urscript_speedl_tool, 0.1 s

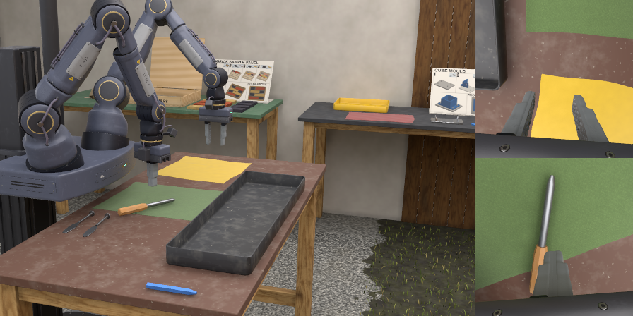R -255 525 1721, 0 100 0, 82 0 -57, 0. L -72 460 2006, 0 100 0, -95 0 31, 44. Base. Camera 618, 0 25 97, 100 -1 0

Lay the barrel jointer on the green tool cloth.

speedl(in_tool([-0.051, -0.048, 0.046, 0.01, -0.01, 0.43]), a=5) # right
rq_move(162) # right
speedl(in_tool([0.000, 0.000, 0.000, 0.00, 0.00, 0.00]), a=5) # left
rq_move(154) # left
set_base([0.000, 0.000, 0.00])
